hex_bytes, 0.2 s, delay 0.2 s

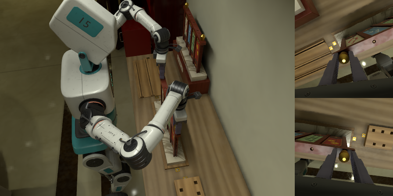R 84 959 637, 0 100 0, 14 0 -99, 38. L 31 958 992, 0 100 0, -14 0 -99, 27. Base. Camera 2029, -4 76 65, 100 6 0

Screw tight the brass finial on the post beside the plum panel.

8038018008057F52D7B4B80280280480C809D1FFFF800800800
